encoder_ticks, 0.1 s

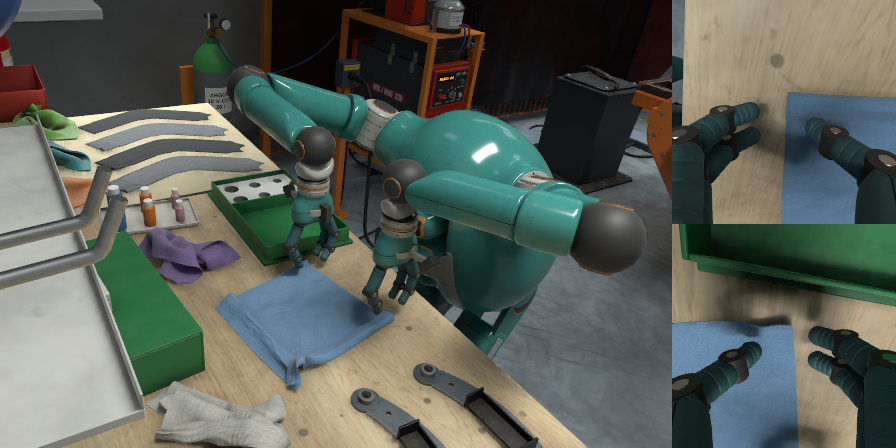R joints 130 52 -81 112 -72 85 82, 417 -33 33, -1 1 -100, -100 -10 1, 38, tips 0 -27 145, 12 28 146, -12 28 146. L joints 133 76 -86 130 -69 84 86, 383 158 38, 0 1 -100, 99 10 0, 37, tips 0 27 145, 12 -28 146, -12 -27 147. Torso joints 375. Base. Camera 978 697 654, -56 -66 -51, -79 61 7
3526,2639,1126,3326,1230,3016,2984,38,0,-27,145,12,28,146,-12,28,146,3560,2913,1065,3524,1260,2998,3030,37,0,27,145,12,-28,146,-12,-27,147,375,0,0,2048

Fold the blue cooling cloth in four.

3520,2638,1122,3331,1222,3009,2988,39,0,-29,146,12,27,146,-12,28,146,3554,2911,1063,3529,1252,2991,3035,34,0,26,145,12,-26,146,-12,-26,147,375,0,0,2048
